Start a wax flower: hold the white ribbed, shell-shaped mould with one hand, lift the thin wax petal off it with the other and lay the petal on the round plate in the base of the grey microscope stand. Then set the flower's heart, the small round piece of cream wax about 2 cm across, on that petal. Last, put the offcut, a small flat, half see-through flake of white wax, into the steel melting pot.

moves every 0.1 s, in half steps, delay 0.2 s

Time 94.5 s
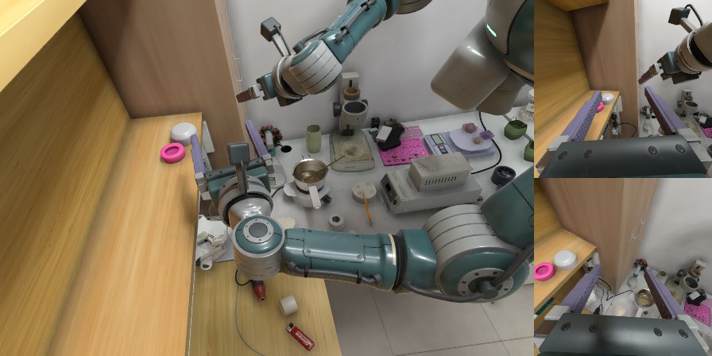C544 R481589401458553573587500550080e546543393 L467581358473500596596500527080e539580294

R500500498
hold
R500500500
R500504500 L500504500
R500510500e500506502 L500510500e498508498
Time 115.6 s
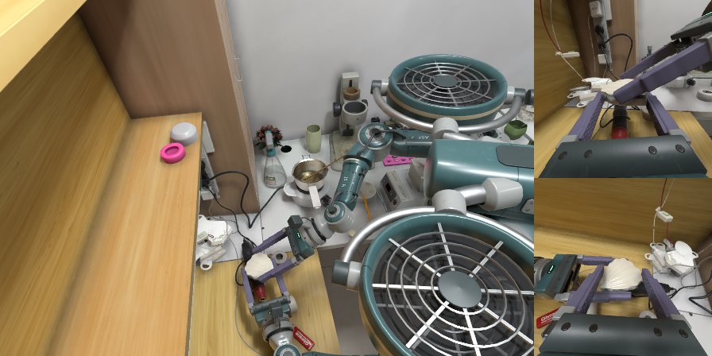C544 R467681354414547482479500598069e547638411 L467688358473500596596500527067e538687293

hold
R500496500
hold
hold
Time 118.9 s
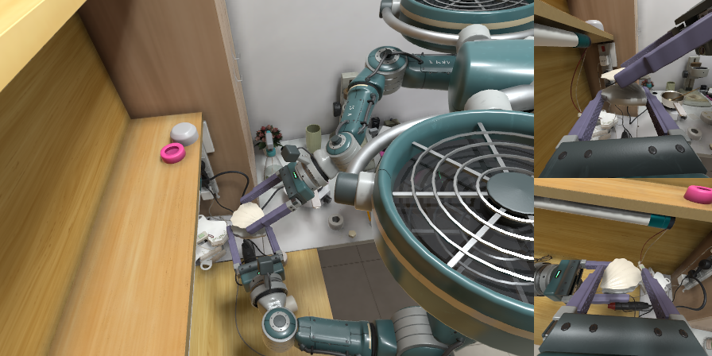C544 R468633354414547482479500598069e548591411 L467643358473500596596500527067e538642293

R522490563497518516500
R529486585497524520500
R535484599497528524500
R537484605499530526500
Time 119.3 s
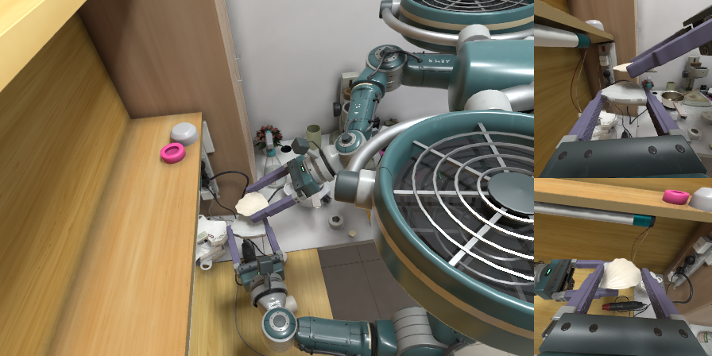C544 R472631366408538491490500599069e551594419 L467643358473500596596500527067e538642293

R538482607501530528500
R538484607503532528500
R538484607503532526500
R538484609505532526500
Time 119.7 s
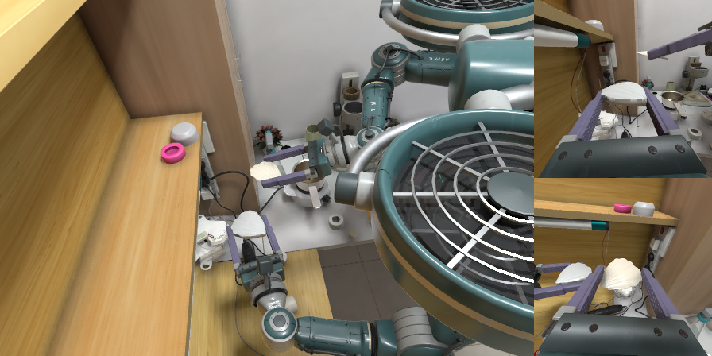C544 R480628387403520510510500599069e558599430 L467643358473500596596500527067e538642293

R538482609507532526500e533514533
R538484607507532526500e531512529
R539484605509530526500e531512525
R541488601509530522500
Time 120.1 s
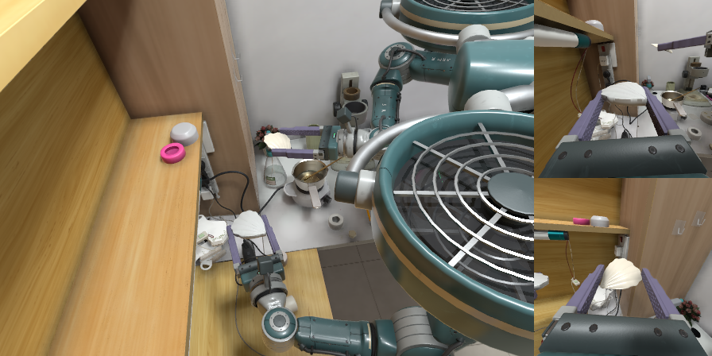C544 R488625409405502532532500595069e565602437 L467643358473500596596500527067e538643293

R541502593508528514500
R541520581502528502500
R544542563492524490500
R546560550485522477500
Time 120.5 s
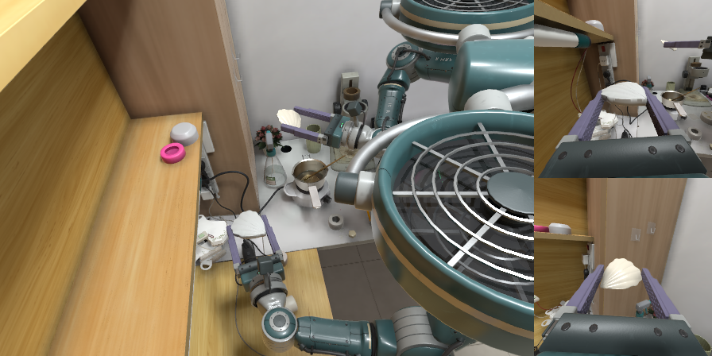C544 R497625428414490549550500587069e572605442 L467643358473500596596500527067e538642293

R547572544481520471500
R547574542479520471500
R547576540477520473500e520502511
R549576540477520473500
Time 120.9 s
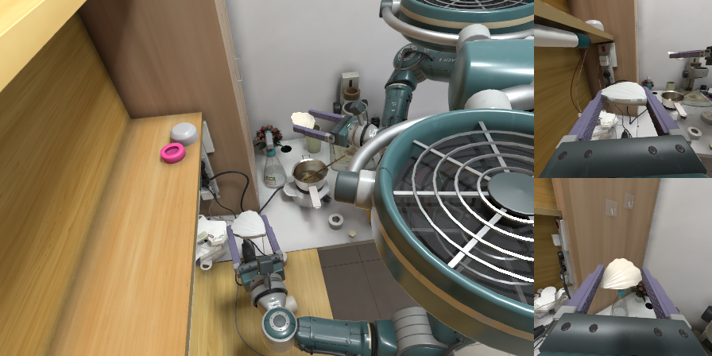C544 R506638438422512561562500579069e577607445 L467643358473500596596500527067e538642293

R549576542477518473500
R549576542475518473500
R549574542475518475500
R549576540473520475500
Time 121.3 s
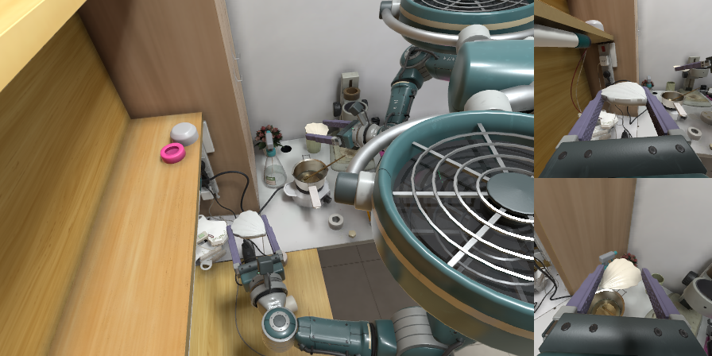C544 R516654446435536567572500570069e583608447 L467643358473500596596500527067e538643293

R547576540473520477500
R549576542471518477500
R549576542471518479500
R549574540471518481500
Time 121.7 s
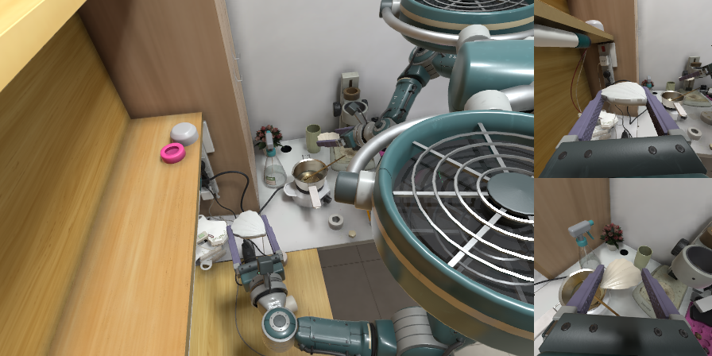C544 R526670454452558565581500559069e589607449 L467643358473500596596500527067e538643293

R549572540473520483500
R547566540478520487500
R543554539490522494500
R537542537504524500500
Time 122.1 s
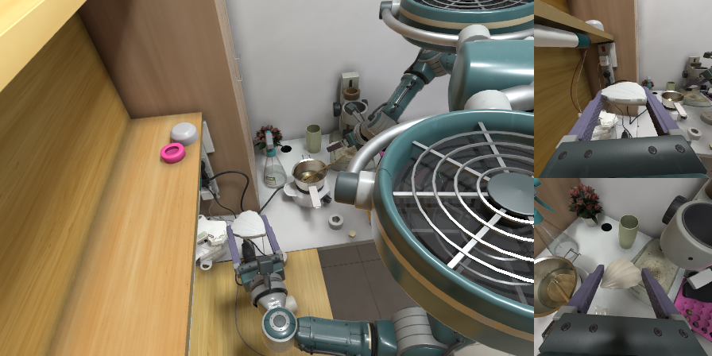C544 R536684463468575558588501547069e594608451 L467643358473500596596500527067e538643293

R533530535518524507500
R529524533526526509500
R529520533528526509500e469534481
R529518535528526509500
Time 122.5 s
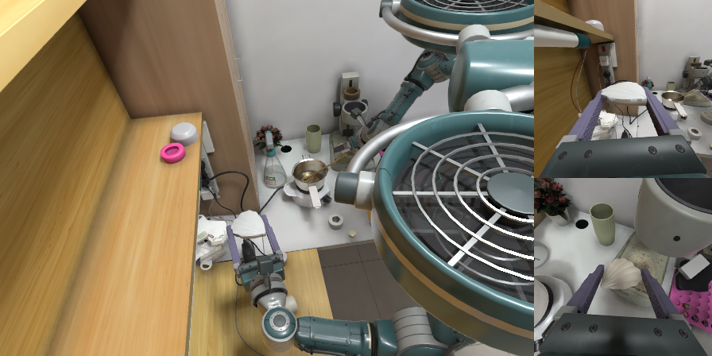C544 R543692470477568570595500531069e592613449 L467643358473500596596500527067e538643293

R529518535530526507500
R529522533530526505500
R523522531526524503500
R521522529522520501500
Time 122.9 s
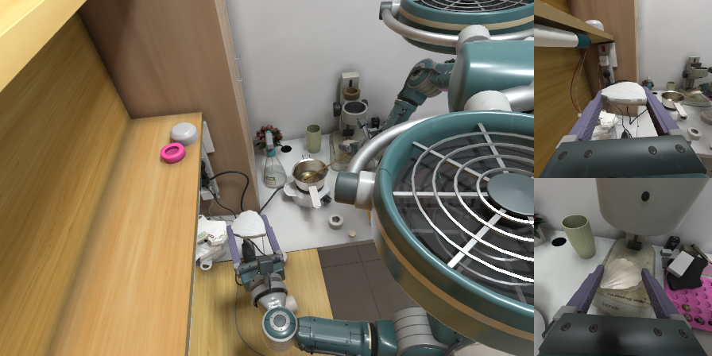C544 R549696478488551585599500513069e586622443 L467643358473500596596500527067e538643293

R515522523514514500500
R507524516508508500500
R502524514
R500522512
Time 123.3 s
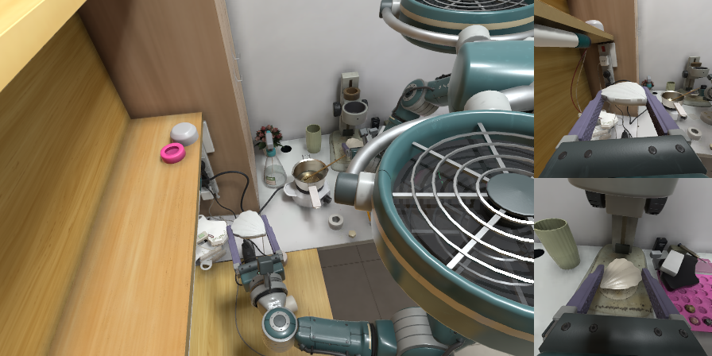C544 R552701482498541591600500502069e582629436 L467643358473500596596500527067e538643293

R500518508
R500512504
R500506502
hold
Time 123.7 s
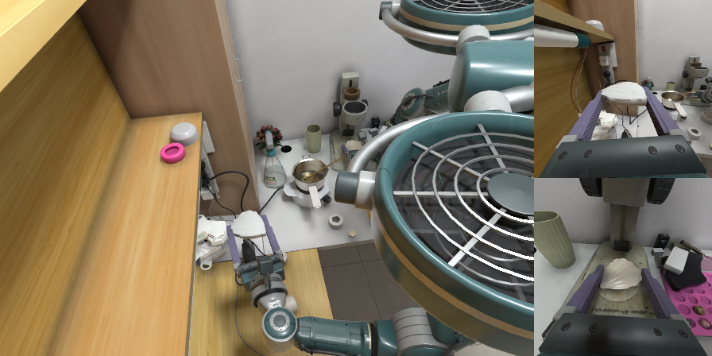C544 R552705484498541591600500502069e581632433 L467643358473500596596500527067e538643293

hold
R500500500500500500510
R500500500500500500508
hold
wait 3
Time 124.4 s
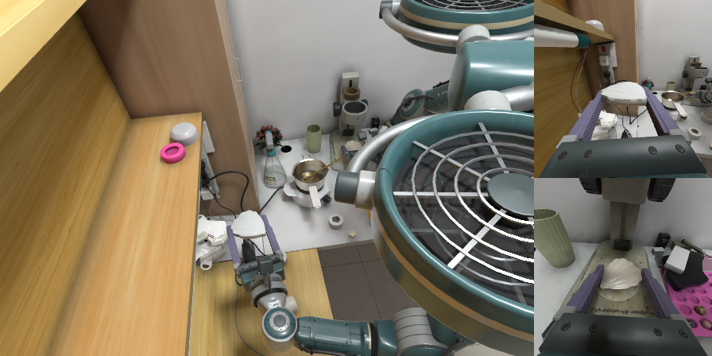C544 R552705484498541591600500502070e581632433 L467643358473500596596500527067e538643293

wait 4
R500498500
R500492498
R500484492
R501468484498498500500
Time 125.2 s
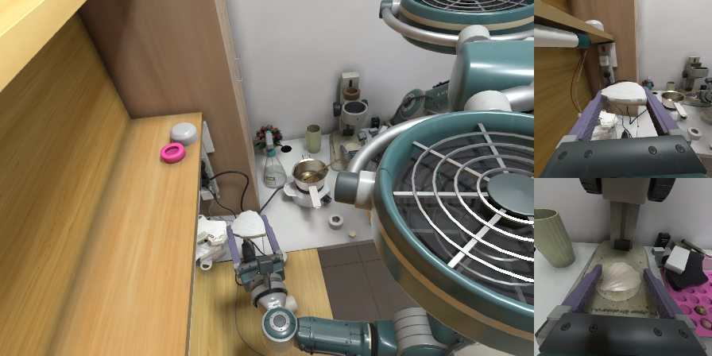C544 R552705484498541591600500502077e581632433 L467643358473500596596500527067e538643293

R503452474494496500500
R505436460488490500500
R508428450484486499500
R510420442478482497500
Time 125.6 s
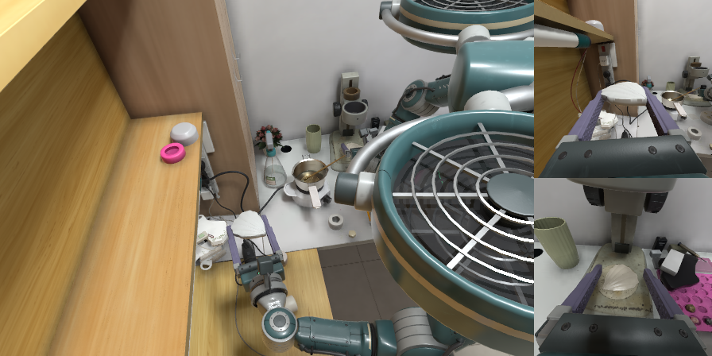C544 R552697480496544590600500504077e585624441 L467643358473500596596500527067e538643293

R508416436476480497500
R496418430480476497500
R480428429488474496500e516462515
R454440426498468498500e484480503
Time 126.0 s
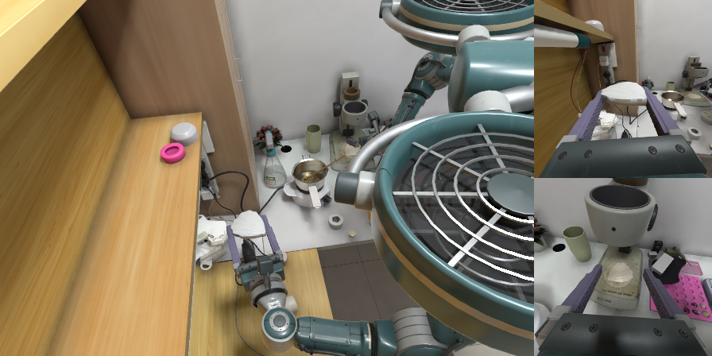C544 R554680467485557581598501518077e596611450 L467643358473500596596500527067e538643293

R434450426504464502500
R423456423508462504500
R419458423510462504500
R419458423512462506500
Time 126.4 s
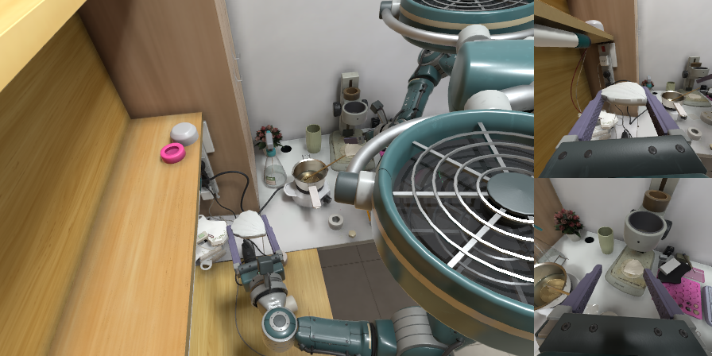C544 R544669452467558574592501540077e590609449 L467643358473500596596500527067e538643293

R420458425510462506500
R420458425510462508500
R419458423508460508500e449486476
R419458423508460508500
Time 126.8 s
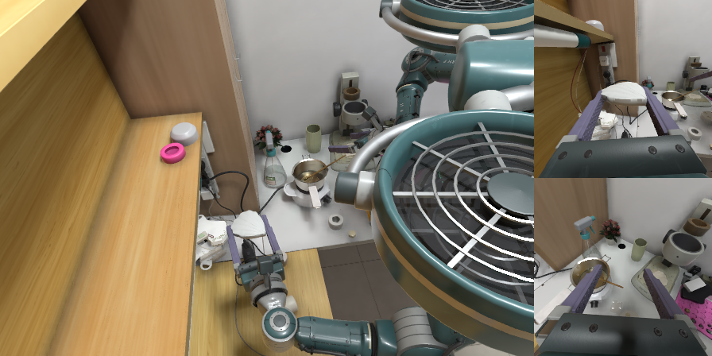C544 R528660437446552567578500563077e579610445 L467643358473500596596500527067e538643293

R420458425508460508500
R423458423508462510500
R423458423506462510500
R421458423504460510500
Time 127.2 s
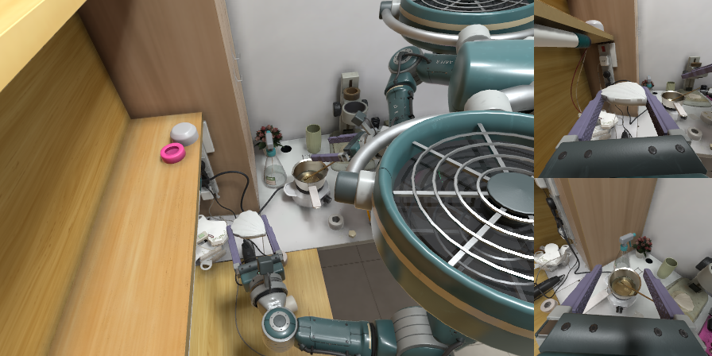C544 R511651421427544552558500582077e569606440 L467643358473500596596500527067e538643293

R420458425504460510500
R422458425504460512500
R423458423502460512500
R423458423502460512500e479472483
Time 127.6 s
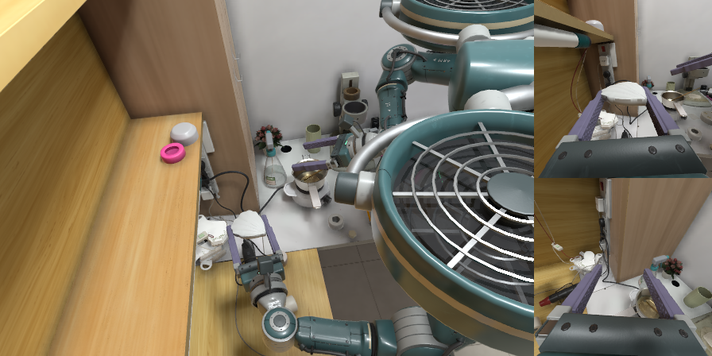C544 R495643406412537531534500594077e564602436 L467643358473500596596500527067e538643293

R423456423502462512500
R427462424500464508500
R433466420500468504500
R447480412498480494500
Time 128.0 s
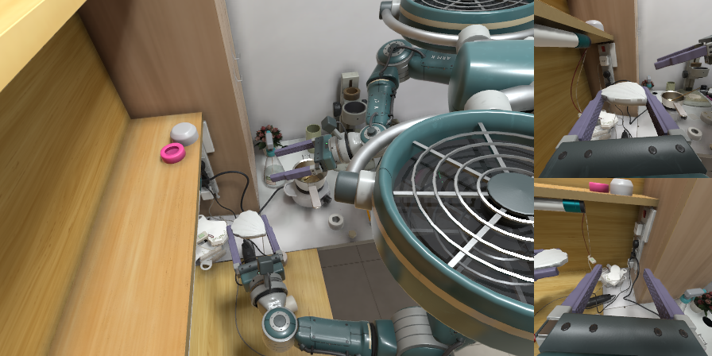C544 R479634390405529507507499600077e559597432 L467643358473500596596500527067e538643293

R463494403499494482500
R479508397499506472500
R489514398501512468500
R495514416501510472500
